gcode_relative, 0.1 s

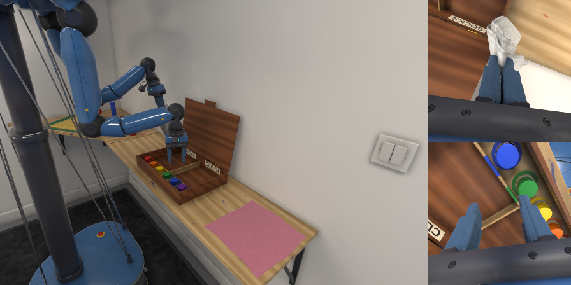R 362 -341 127, 0 0 -100, -91 42 0, 51. L 455 -49 286, 22 -14 -97, -13 98 -17, 7. Base. Camera -129 -1136 627, 61 68 -40, 76 -65 5

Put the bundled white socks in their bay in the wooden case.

T2 G91 G1 X-1.2 Y-21.9 Z-8.1 A1.9 B2.4 C-2.6 S5.7
